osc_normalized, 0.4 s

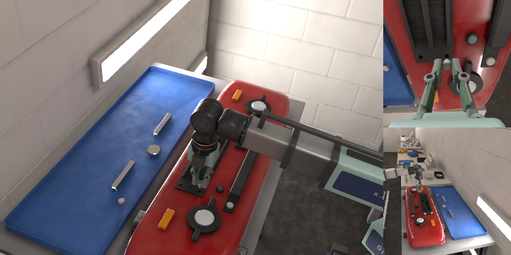R 470 -450 116, 0 0 -100, -66 75 0, 17. Base. Camera 917 268 1006, -38 -67 -64, -89 45 6

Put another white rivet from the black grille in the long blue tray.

[0.281, -0.235, 0.003, 0.000, 0.000, 0.000, 1.00, 0.000, 0.000, 0.000]
